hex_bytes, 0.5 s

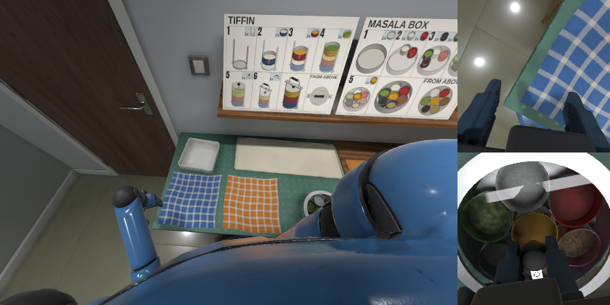R 449 762 192, 0 100 0, 100 0 -7, 27. L -348 748 211, -4 99 14, 96 0 28, 70. Base. Camera 853, 0 83 56, 100 0 0

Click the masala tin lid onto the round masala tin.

8028018B0800800800DB2800800800800800800416800800800
